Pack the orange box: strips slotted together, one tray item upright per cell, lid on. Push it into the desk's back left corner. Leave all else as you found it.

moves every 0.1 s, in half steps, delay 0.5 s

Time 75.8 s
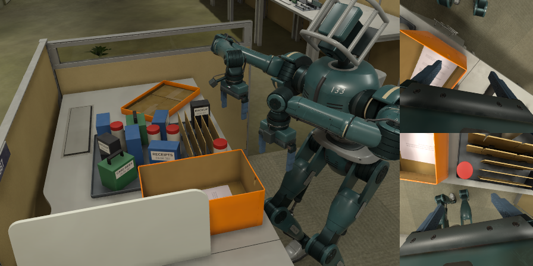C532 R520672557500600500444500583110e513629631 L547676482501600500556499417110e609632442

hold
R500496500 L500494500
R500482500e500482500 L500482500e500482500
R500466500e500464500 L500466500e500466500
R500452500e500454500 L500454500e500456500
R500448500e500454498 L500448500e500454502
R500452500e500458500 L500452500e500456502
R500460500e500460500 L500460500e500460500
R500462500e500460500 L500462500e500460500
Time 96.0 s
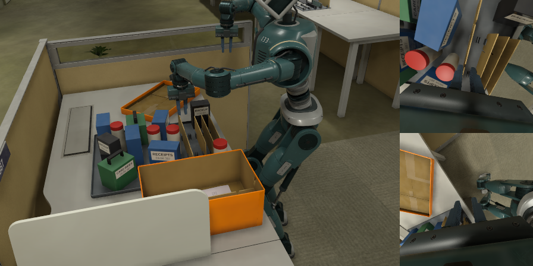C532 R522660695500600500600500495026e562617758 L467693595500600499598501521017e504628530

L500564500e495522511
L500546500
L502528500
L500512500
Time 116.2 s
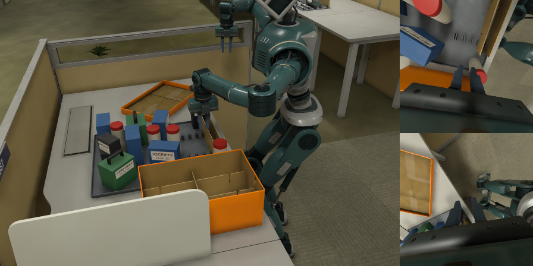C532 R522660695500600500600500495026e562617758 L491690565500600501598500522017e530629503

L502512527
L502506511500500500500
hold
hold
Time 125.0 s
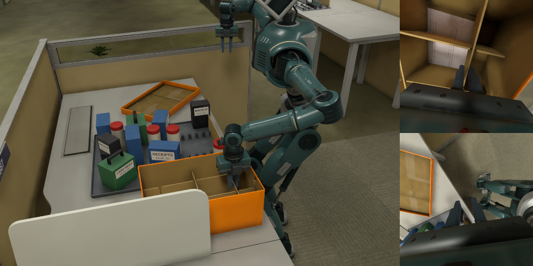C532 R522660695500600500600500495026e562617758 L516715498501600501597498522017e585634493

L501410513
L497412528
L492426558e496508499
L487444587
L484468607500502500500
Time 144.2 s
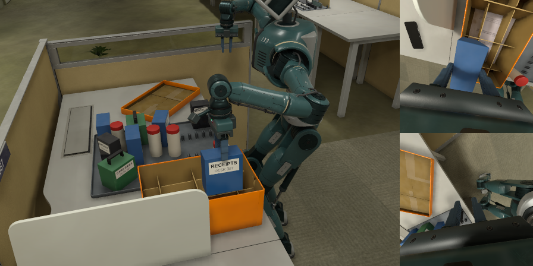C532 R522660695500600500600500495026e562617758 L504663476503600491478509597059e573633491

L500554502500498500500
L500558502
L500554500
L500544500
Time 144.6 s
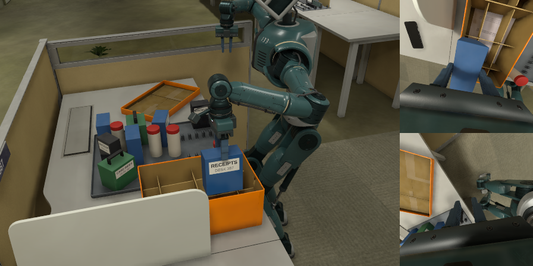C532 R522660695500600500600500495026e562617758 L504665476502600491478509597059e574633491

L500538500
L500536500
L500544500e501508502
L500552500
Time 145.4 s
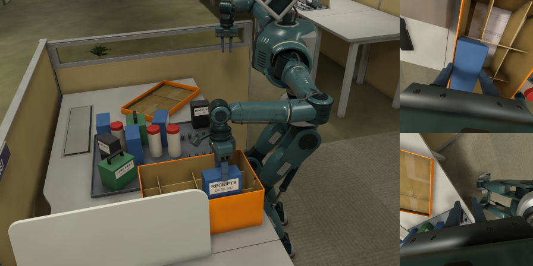C532 R522660695500600500600500495026e562617758 L504686476502600491477509597059e577634491

L500526498
L500518498
L500508498
L500502500
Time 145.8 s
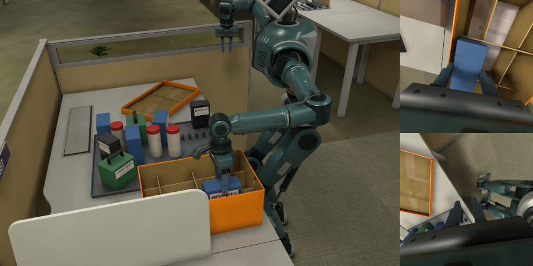C532 R522660695500600500600500495026e562617758 L504697476502600491477509597059e577634491

hold
hold
L500498500500500500510
L500498500500500500505
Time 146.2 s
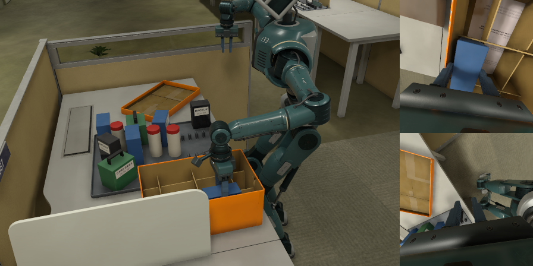C532 R522660695500600500600500495026e562617758 L505702476502600491477509597059e577634491

hold
hold
hold
hold
L500466500
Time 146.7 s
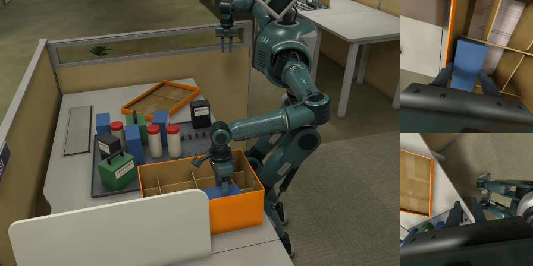C532 R522660695500600500600500495026e562617758 L504702476502600491477509597065e576634491

L499434506500502500500
L483440535500512500500
L467464568500524498503
L453484592500534498500
L448496605500540498500
L449500611502542499500
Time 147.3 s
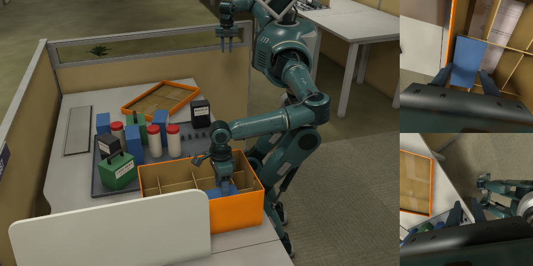C532 R522660695500600500600500495026e562617758 L504697476502600491477509597064e577634492

L448500613502544499500
L447500611502546499500
Re500502500 L447500611502546499503e416482517
L447500611502546499500e412480522
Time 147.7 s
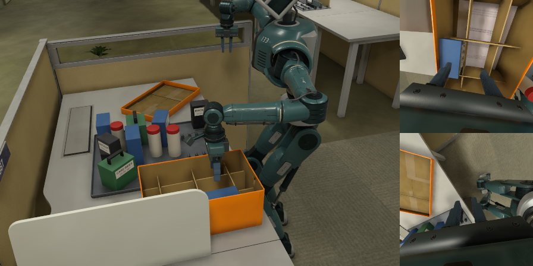C532 R522660695500600500600500495026e562617758 L497690491501600491497509599067e569632491

L447498609502546499500e410478530
L449502611503546497500
L445500610502548499500
L447500611502548499500
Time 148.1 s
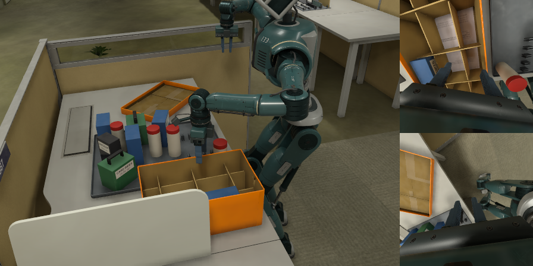C532 R522660695500600500600500495026e562617758 L487690512500600491526508596067e558630492

L447498611502548500503
L449500609502546499500
L447500609502546499500e422492574
L447500611502546499500e424492585
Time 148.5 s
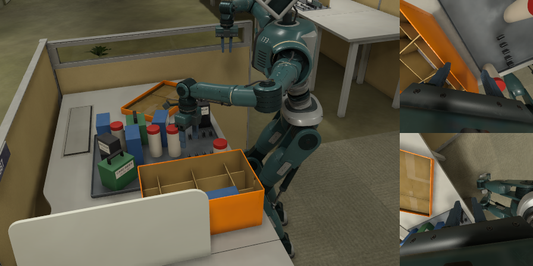C532 R522660695500600500600500495026e561617758 L474690539499600493561506579070e533625502

L447498611502546500500
L447500611502544500500
L447502609502542499503
L447502609502542499500
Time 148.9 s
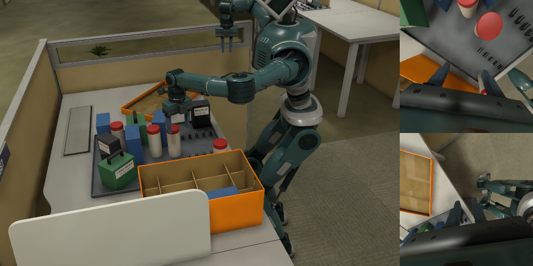C532 R522660695500600500600500495026e561617758 L463690563499600495585504553073e515624516

L450504603502538500500
L462510581502530500500
L475518554500520500500
L486514523
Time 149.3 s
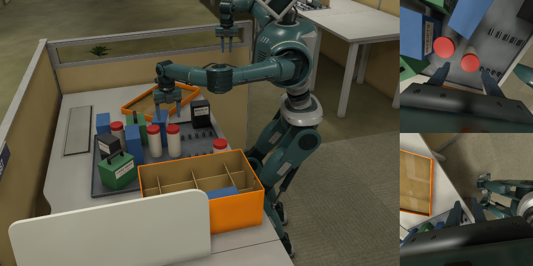C532 R522660695500600500600500495026e561617758 L452690584498600497597502525073e504624531

L494506507
hold
L500500500
L498500500500502500500
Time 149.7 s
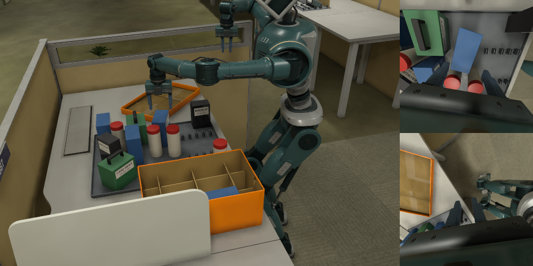C532 R522660696500600500600500495026e561617758 L442692607499600498600501496076e495628557

hold
hold
hold
hold
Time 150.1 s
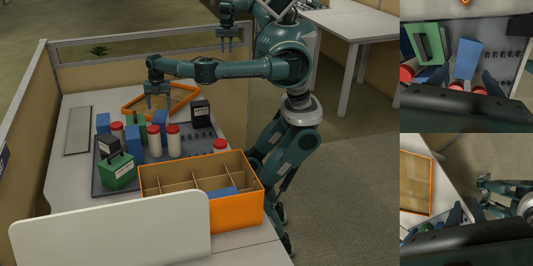C532 R522660695500600500600500495026e562617758 L440693609499600498600501494076e494628558

hold
L500500498
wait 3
L500520500502498499500
L502540500
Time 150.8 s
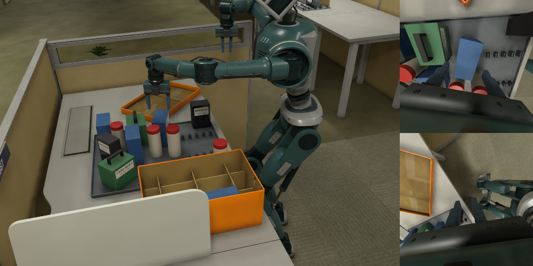C532 R522660695500600500600500495026e562617758 L440693609499600498600501493076e494628558

L500550500502500499500
L500548500
L500538500
L500526500
L500512500
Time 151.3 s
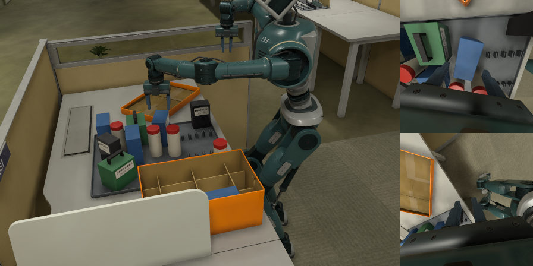C532 R522660695500600500600500495026e562617758 L440695609499600499600501493076e494629558

hold
hold
L500500500500500500495
hold
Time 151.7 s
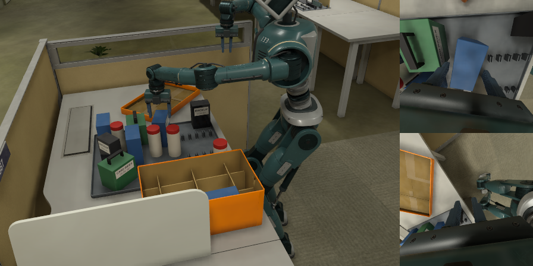C532 R522660695500600500600500495026e562617758 L441705609500600500600500493076e494635559

L500500500500500500495
hold
L500500500500500500495
hold
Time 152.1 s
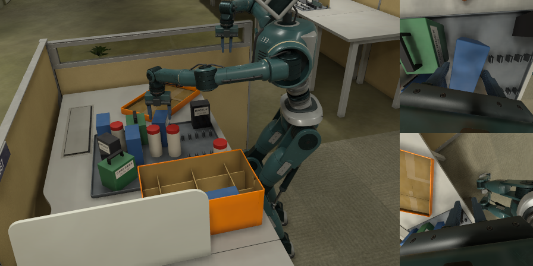C532 R522660695500600500600500495026e562617758 L441706609500600500600500493076e494635559

L500500500500500500495
hold
hold
hold
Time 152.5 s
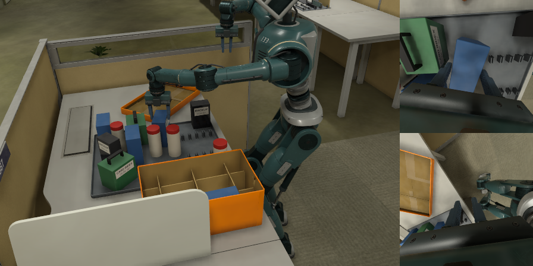C532 R522660695500600500600500495026e561617758 L441706609500600500600500493066e494635559

L500464500500500500495
L500428500
L498404500
L500400500
L500398500500498500500
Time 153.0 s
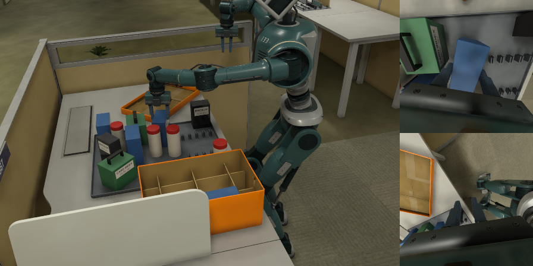C532 R522660695500600500600500495026e561617758 L441706609500600500600500493060e494635559

L503398497
L510400484500492500500
L518408469500486500500e514448468
L530422445502474499500e522454442
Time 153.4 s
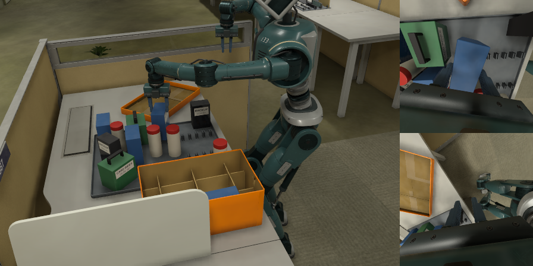C532 R522660695500600500600500495026e561617758 L440694609500600500600500493059e495629558

L543438424503462497500
L554464406503452497500
L559484399503446497500
L563496394503440497500
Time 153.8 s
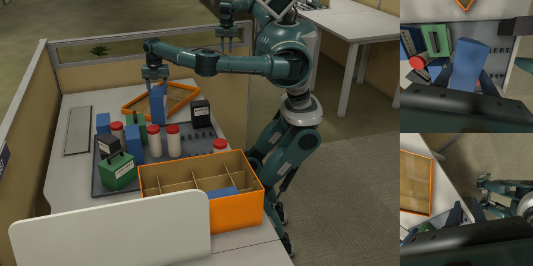C532 R522660695500600500600500495026e561617758 L442669607500600500600500498059e497616554

L561500393503438497500
L561500393503438497500
L561500393503438495500e580512414
L563502392501436494500e587514422
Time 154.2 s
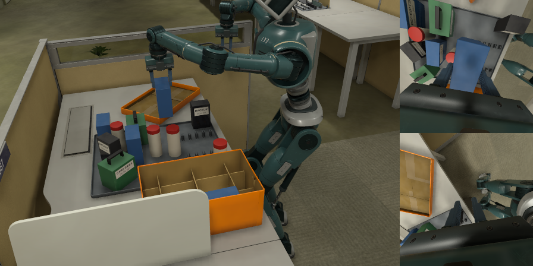C532 R522660695500600500600500495026e562617758 L451658590501600502596499527059e505611533

L563502392501436496500e591520429
L561500393503436497500e593528438
L559500393503438497500e595532447
L561502393503440497500
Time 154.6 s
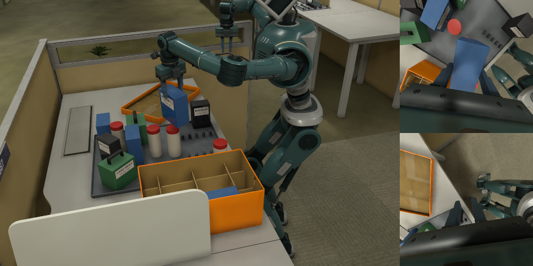C532 R522660695500600500600500495026e562617758 L465658567501600505574496567059e521613512

L561500393503442497500
L558502395503444497500
L555506402501448496500
L540518427500464498500
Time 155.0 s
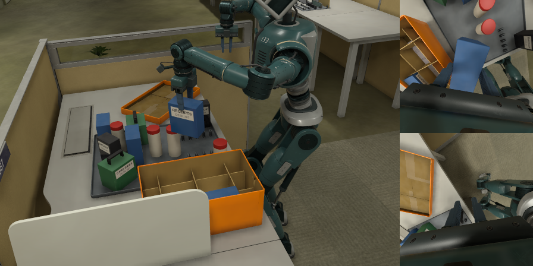C532 R522660695500600500600500495026e562617758 L478658544501600508535493594060e542619498

L523526456500480498500
L511522480500490498500
hold
L500500500
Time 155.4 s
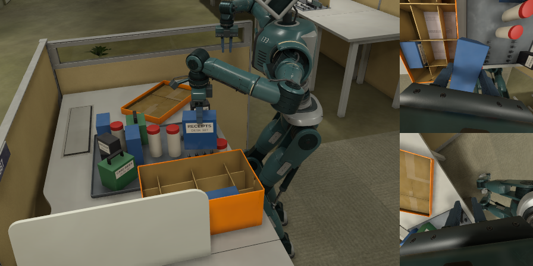C532 R522660695500600500600500495026e562617758 L491659521499600510492490599059e561628492

hold
L500500500
hold
hold
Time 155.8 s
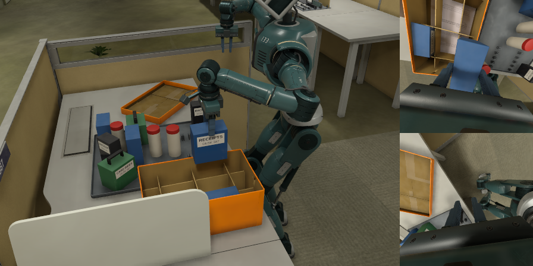C532 R522660695500600500600500495026e562617758 L496663513499599510478490597059e566631491

hold
L502514500497500503500
L502530500
L502548500497500503500
L500558500
L500556500
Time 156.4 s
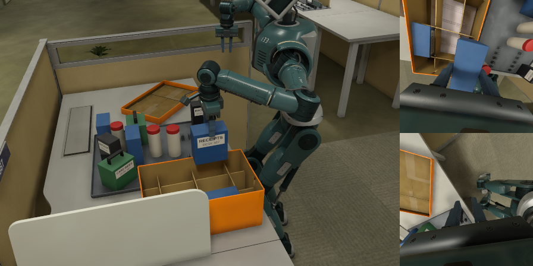C532 R522660695500600500600500495026e562617758 L496663512499599510478490597059e566631491

L500548500
L502540500
L502538500
L500544500
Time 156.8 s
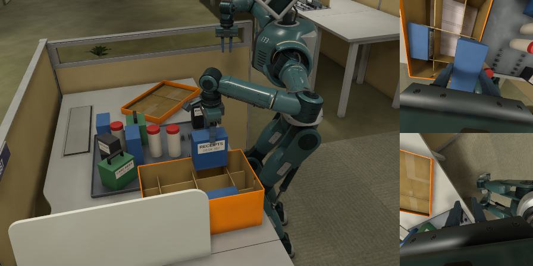C532 R522660695500600500600500495026e562617758 L496673512497600508478492597059e570632491

L498552500
L500554500e500506502
L502552500e498506501
L500544502e496502501
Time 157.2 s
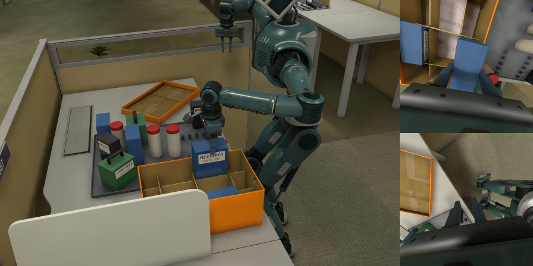C532 R522660695500600500600500495026e562617758 L496683513497600508478492597059e571633491

L499538504e494500501
L500528502
L500518500
L500508500
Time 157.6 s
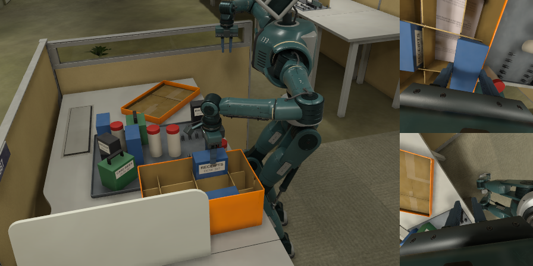C532 R522660695500600500600500495026e562617758 L496693513497600508478491597059e571633491

hold
hold
hold
L500500502500500500510
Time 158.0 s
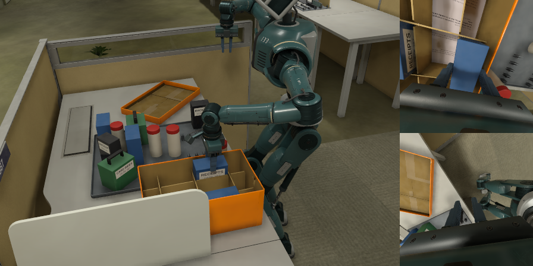C532 R522660695500600500600500495026e562617758 L496702513497600508478491597059e570634491

L500500502500500500505
hold
hold
hold
hold
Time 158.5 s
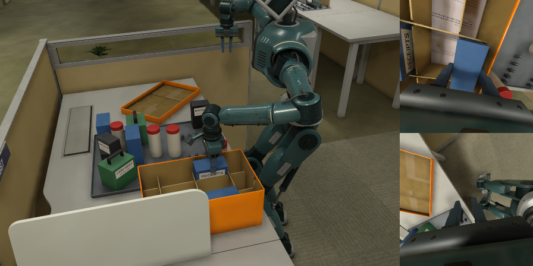C532 R522660695500600500600500495026e562617758 L496702513497600508478492597059e570633491

hold
hold
hold
L500466498
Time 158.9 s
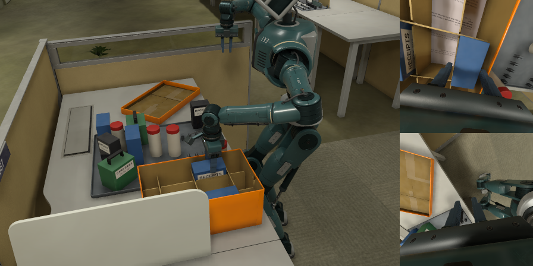C532 R522660695500600500600500495026e562617758 L496702513497600508478491597064e570633491

L501436504500500500503
L498440534500510500500
L494462568498522500507
L492482595498532500500
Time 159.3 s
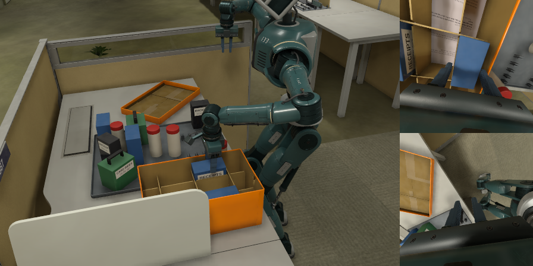C532 R522660695500600500600500495026e562617758 L496702513497600508478491597064e570633491

L492494611498538501511
L492500617498540501500
L492500619498542501509e413472520
L490500617498542500500e403466528
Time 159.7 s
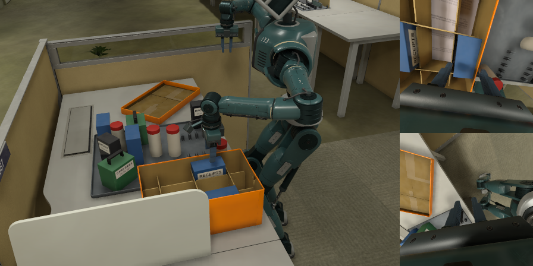C532 R522660695500600500600500495026e561617758 L496691518497600508483492598064e570633491

L491498615498542500503e401464536
L490500617498544501500
L490500617500544502504
L490500617500544502500
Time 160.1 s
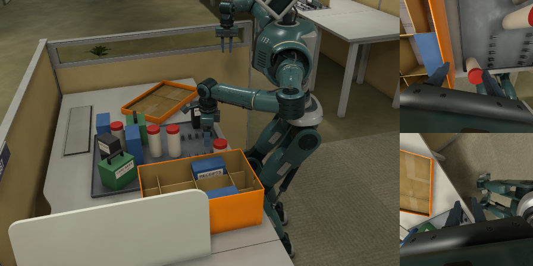C532 R522660695500600500600500495026e561617758 L494690545498600506515494599079e552628494

L491500615498542501504
L490500617498542501500e408482591
L490500617498544500504e416484599
L490498617498544501500
